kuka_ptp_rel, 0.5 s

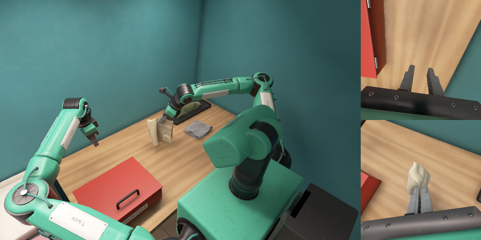R joints 117 50 -107 115 90 -56 31, 606 -160 184, 46 33 -82, 60 -80 0, 3. L joints 98 29 -86 74 -80 93 -44, 704 155 163, 1 -14 -99, 100 1 1, 27. Torso joints 544. Base. Camera -63 374 841, 56 -56 -61, -69 -72 3

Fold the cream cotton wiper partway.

R: PTP_REL {A1 -1.28, A2 -13.18, A3 -0.70, A4 -10.68, A5 -6.81, A6 -2.87, A7 18.65}
R: GRIP(3.3)
L: PTP_REL {A1 0.08, A2 0.02, A3 0.03, A4 0.03, A5 0.04, A6 0.07, A7 0.03}
SET_torso({t1 -0.8})
